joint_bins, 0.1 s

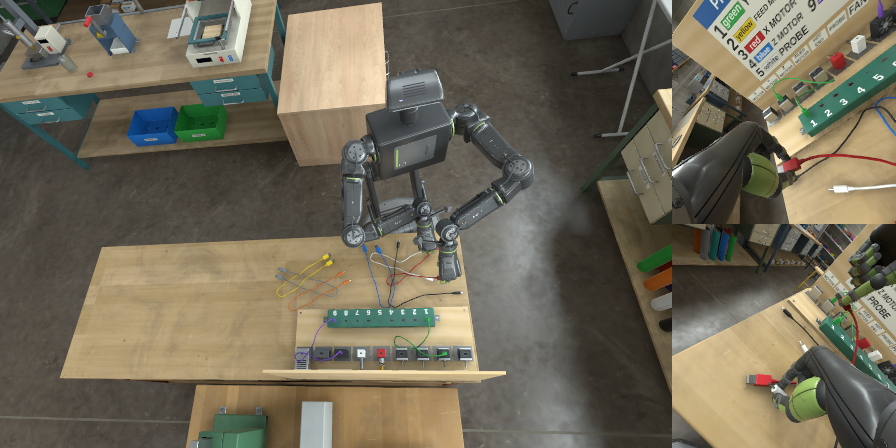R joints 56 22 -91 121 19 -101 97, 374 -22 19, 0 -1 -100, 100 -8 0, 0, tips 16 36 124, 16 57 125, 7 45 63, -10 43 56, -22 42 51. L joints 100 11 -109 90 61 -61 78, 539 -44 141, 1 3 -100, -97 24 0, 2, tips 15 -35 124, 18 -60 126, 7 -45 63, -10 -43 56, -22 -42 51. Torso joints 466. Base. Camera 886 -349 1492, -46 -1 -89, 26 96 -15

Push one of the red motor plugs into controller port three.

128 128 128 128 128 128 128 0 128 128 128 128 128 128 128 128 128 128 128 128 128 128 128 128 128 128 128 128 128 128 0 128 128 128 128 128 128 128 128 128 128 128 128 128 128 128 128 128 128 128
